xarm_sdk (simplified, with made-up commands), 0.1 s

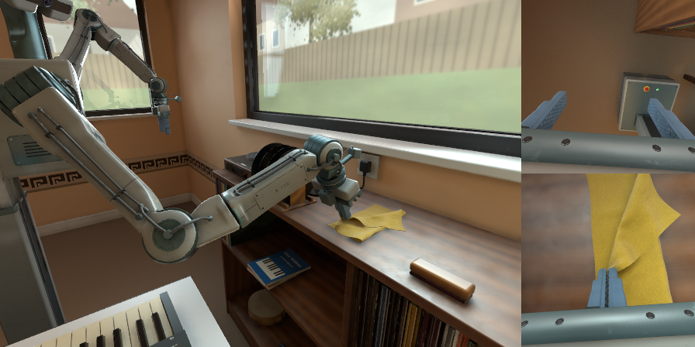R 687 -544 32, 47 4 -88, 6 -100 -1, 2. L 450 378 182, 0 0 -100, 0 -100 0, 110. Camera 165 -982 355, 49 82 -30, 85 -53 -3
right.set_servo_cartesian([686.8, -543.8, 32.3, -179.2, -27.9, 2.9])
right.set_gripper_position(15)
left.set_servo_cartesian([450.2, 377.9, 181.5, -179.9, 0.1, 0.0])
left.set_gripper_position(850)

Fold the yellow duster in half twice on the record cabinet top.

right.set_servo_cartesian([686.8, -542.0, 31.5, -185.4, -27.9, 5.9])
right.set_gripper_position(2)
left.set_servo_cartesian([450.0, 377.8, 181.6, -179.9, 0.0, 0.0])
